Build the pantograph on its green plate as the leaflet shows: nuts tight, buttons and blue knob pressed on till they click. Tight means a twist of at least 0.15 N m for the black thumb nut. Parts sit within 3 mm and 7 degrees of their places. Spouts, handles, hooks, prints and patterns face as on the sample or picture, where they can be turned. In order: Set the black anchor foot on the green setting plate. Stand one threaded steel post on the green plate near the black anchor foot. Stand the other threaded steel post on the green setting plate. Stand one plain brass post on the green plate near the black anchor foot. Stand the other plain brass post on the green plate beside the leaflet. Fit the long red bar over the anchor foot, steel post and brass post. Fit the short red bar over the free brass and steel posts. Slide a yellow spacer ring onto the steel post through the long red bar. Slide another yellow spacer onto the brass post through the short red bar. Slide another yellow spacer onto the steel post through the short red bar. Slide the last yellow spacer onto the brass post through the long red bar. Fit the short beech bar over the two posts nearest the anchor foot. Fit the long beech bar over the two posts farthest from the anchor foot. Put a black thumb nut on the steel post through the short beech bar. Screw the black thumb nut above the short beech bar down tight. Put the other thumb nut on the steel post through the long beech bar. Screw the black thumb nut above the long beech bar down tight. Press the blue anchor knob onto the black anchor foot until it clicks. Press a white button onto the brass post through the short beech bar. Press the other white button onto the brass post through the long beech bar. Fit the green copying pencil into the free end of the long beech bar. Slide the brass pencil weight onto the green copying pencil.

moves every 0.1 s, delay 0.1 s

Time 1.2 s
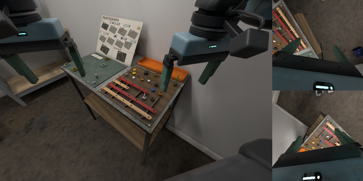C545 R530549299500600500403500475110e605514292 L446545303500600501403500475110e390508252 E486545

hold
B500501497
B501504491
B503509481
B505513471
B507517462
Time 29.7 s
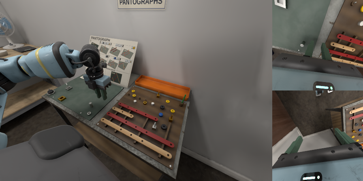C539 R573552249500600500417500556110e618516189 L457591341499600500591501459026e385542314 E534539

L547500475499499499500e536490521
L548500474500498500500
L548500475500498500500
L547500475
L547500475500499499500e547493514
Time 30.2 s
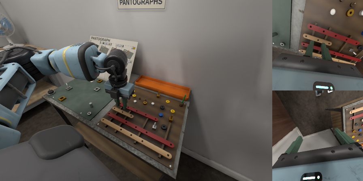C539 R573552249500600500417500556110e618516189 L484592327499600500592501462026e407538326 E534539

L547500474500498499500e551490510
L547500475500498500500e552494508
L546500476e551497505
L539500479500499499500e542495501
L528503484
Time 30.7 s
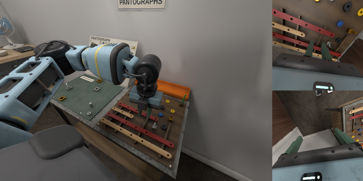C539 R573552249500600501417500556110e618516189 L510592313500600500593500464026e434535332 E534539

L517500491500499500500
L507499497
hold
hold
hold
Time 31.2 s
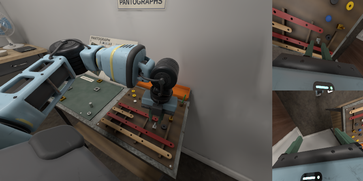C539 R573552249500600500417500556110e618516188 L518592308500600500594500465026e444534331 E534539

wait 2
L501502499
L502505498
L502511499500501500500
L501517499
L500520500
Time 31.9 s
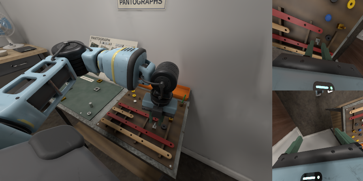C539 R573552249500600500417500556110e618516189 L518595308500600500593500464026e445535331 E534539

L500520500
L500515500
L500509500
hold
hold
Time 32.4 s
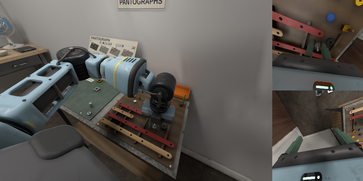C539 R573552249500600500417500556110e618516188 L518603308500600500593500464026e445540332 E534539

L500500500500500500474
hold
hold
hold
hold
hold
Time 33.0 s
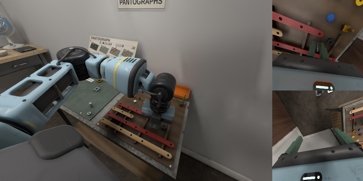C539 R573552249500600500417500556110e618516188 L518603308500600500593500464015e445540332 E534539

L500496500
L500491500
L497480502
L491471507500501500500
L481472515
L470478523500502500500e464490499
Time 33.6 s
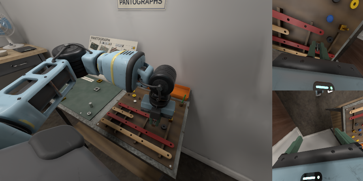C539 R573552249500600500417500556110e617516188 L517595309500600500593500464015e443536332 E534539

L463488528e455496498
L458495531500502500500e451503496
L457500532500502500500e453505493
L457500533500502500500
L457501533
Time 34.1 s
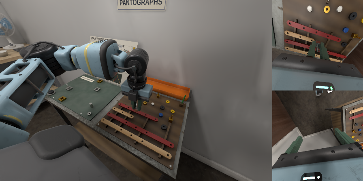C539 R573552249500600500417500556110e618516188 L497589324501600500592499461015e419536330 E534539

L458500533500502500500
L458500533
L457500533500502501500
L457500533500502500500
L457500533501502500500
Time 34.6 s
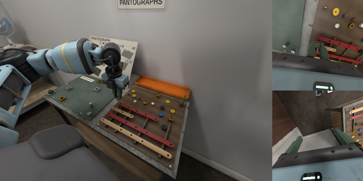C539 R573552249500600500417500556110e618516188 L473589342500600499591500458015e399540323 E534539

Re500500499 L458500532501502500500e478502486
L458500533500502500500e482501488
L457499533500502500500e485502489
L458500532
L461501530501502501500
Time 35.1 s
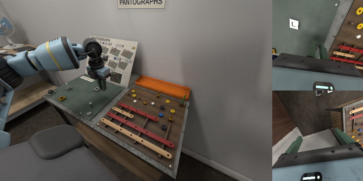C539 R573552249500600500417500556110e618515188 L449589360501600499589499454015e387542316 E534539

L466503526
L476510519500502500500
L485516513
L490518508
L494515505501500500500
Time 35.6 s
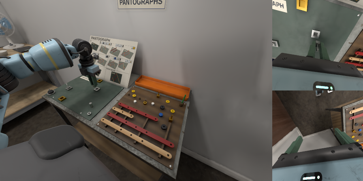C539 R573552249500600500417500556110e618515188 L433593373500600499587499451015e384544314 E534539

L497508502
L499502501
L500500500
hold
hold
hold
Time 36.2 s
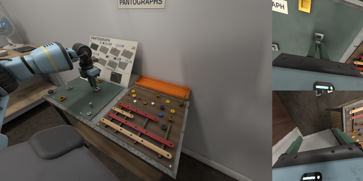C539 R573552249500600500417500556110e618515188 L431597374500600500587500451015e384545313 E534539

hold
L501501502
L503502504
L504505507
L505507508
L504506506
L501504502
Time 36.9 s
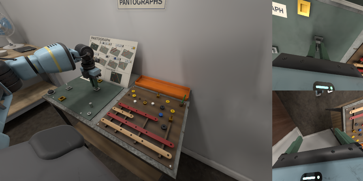C539 R573552249500600500417500556110e618515188 L433599377500600500587500451015e386545315 E534539

L500504500
L500504500
L500505500
L500506500
L500505500
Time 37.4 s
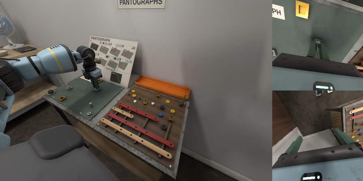C539 R573552249500600500417500556110e618515188 L434602377500600500587500451015e387545316 E534539

hold
L500501500
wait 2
L500501500500500500511
hold
L500501500
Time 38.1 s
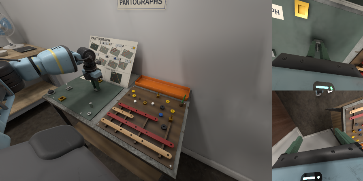C539 R573552249500600500417500556110e618515188 L434603377500600500587500451023e387546316 E534539

hold
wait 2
L500496500
L500490500
L500481500
L501474500
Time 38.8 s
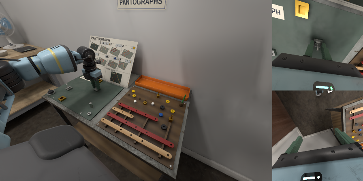C539 R573552249500600500417500556110e618515188 L433601377500600500587500451026e387545316 E534539

L505477499500499500500
L512485498
Re500500500 L525493496500498500500e511493507
L538498493500498500500
L547500492500497500500
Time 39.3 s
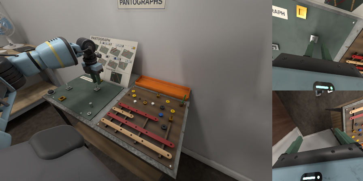C539 R573552249500600500417500556110e618515188 L439592376500600500588500453026e389543317 E534539

L552501491499497500504
L553500490500497500500
L554500490500497500500
L553500490500497500500e535494515
L553500491500497500500e538493513
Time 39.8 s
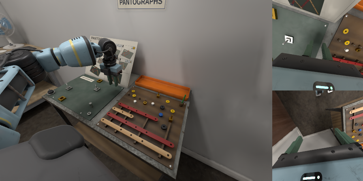C539 R573552249500600500417500556110e618515188 L467592371500600500591500458030e405541326 E534539

L553499491500497500500e540494512
L553501490500498500500
L554500490500498500500
L553500491500497500500
L553500491500497500500
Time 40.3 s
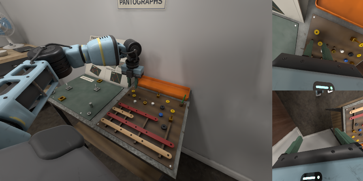C539 R573552249500600500417500556110e618515188 L496592366500600500593500463030e427538331 E534539

L552500491500497499500
L551501491500497499500
L548502491501497500500
L537503493501498500500
L525503496500498500500
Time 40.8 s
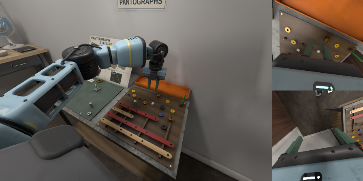C539 R573552249500600500417500556110e617515188 L524592361500600500595500468030e453539330 E534539

L512502499
hold
hold
hold
L500500500
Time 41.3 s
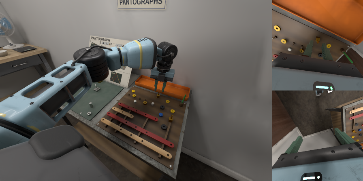C539 R573552249500600500417500556110e618515188 L531593360500600499595500470030e461539329 E534539

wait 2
L500502500
L501505500
L501511500
L500517500
L500519500
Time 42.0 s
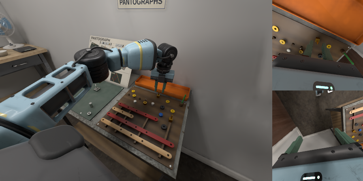C539 R573552249500600500417500556110e618515188 L532595360500600500595500470030e461541329 E534539

L500517500
L500512499
L500507500
L500502500501499499500e499497501
L500501500
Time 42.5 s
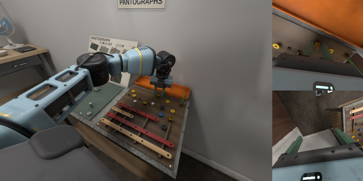C539 R573552249500600500417500556110e618515188 L531603360500600500595500470030e461544329 E534539

L500499500500500500500
L500500500499500500470
L500500500500500500500
hold
hold
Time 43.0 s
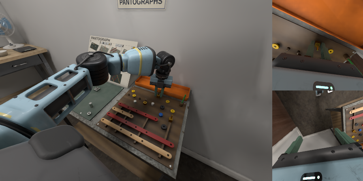C539 R573552249500600500417500556110e617515188 L531603360500600500596500470016e460544329 E534539

hold
hold
L500496500
L499490500
L496479500
L490472499500501500500
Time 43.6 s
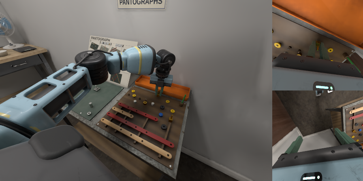C539 R573552249500600500417500556110e617515188 L531600359500600500596500470015e460543329 E534539

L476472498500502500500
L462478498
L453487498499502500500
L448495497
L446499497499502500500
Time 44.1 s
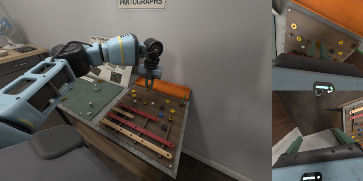C539 R573552249500600500417500556110e618515188 L513589359501600500595500467015e443537332 E534539

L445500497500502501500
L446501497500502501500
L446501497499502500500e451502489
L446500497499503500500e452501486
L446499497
